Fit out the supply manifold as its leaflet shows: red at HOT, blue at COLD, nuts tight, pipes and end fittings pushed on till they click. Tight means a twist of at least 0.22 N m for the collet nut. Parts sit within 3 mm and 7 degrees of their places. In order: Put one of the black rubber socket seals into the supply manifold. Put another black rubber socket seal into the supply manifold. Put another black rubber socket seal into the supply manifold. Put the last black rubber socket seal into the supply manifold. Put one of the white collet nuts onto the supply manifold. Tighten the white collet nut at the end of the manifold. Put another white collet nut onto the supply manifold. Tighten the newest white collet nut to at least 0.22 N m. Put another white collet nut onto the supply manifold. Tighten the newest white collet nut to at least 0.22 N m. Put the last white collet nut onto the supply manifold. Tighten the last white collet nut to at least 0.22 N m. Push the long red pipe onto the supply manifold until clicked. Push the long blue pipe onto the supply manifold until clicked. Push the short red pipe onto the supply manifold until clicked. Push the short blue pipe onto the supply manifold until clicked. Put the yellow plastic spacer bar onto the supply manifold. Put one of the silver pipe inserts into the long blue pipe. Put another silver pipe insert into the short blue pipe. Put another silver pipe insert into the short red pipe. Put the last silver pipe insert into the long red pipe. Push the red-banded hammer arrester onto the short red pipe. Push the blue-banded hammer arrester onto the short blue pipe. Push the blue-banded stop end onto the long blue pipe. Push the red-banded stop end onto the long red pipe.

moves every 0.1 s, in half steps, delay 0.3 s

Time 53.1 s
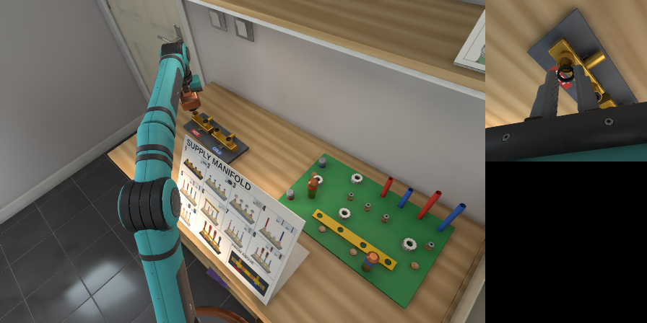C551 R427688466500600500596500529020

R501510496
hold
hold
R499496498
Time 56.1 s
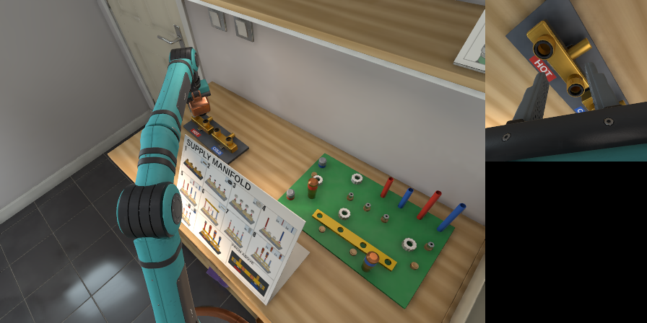C551 R437690459500600500592500538046

R582496436501422498500
R581498435500422497500
R582498435500422497500
R581500436499420498500
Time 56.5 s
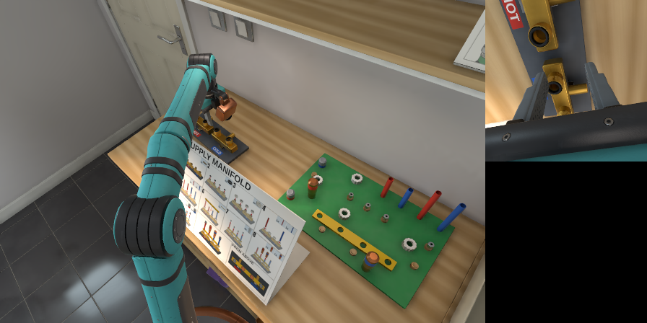C551 R453690447499600500567500574046

R581498437500420500500
R581498436500422500500
R581498436500422500500
R582500436500422498500
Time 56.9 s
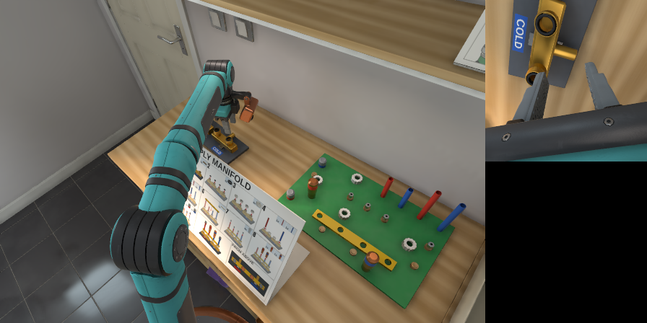C551 R468691436500600500524500597046

R582500437500422498500
R582500436500422498500
R582500437500422500500
R581500436500420500500
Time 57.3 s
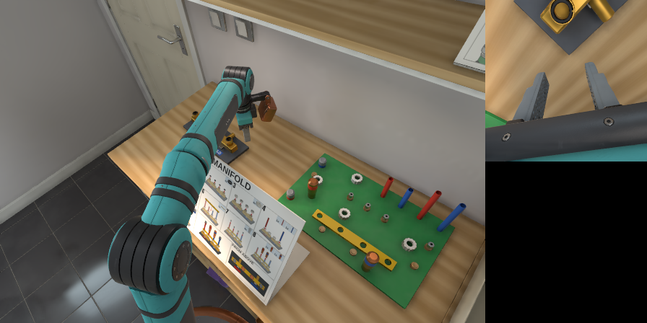C551 R482691425499600500476500597046

R580500436500420500500
R581502436501422499500
R581502435502422499500
R588502430502424499500
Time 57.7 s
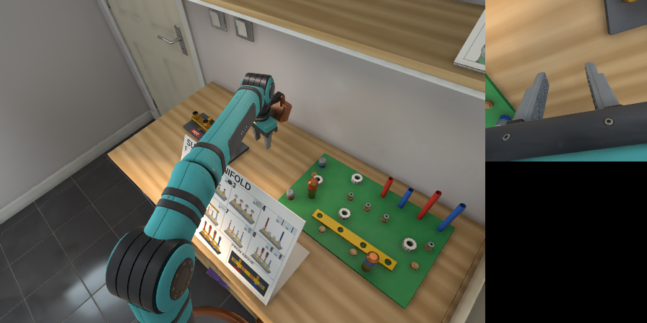C551 R497691414499600500433500575046

R595504426499428498500
R601508422499442498500
R602510421500458498500
R597516424500476500500
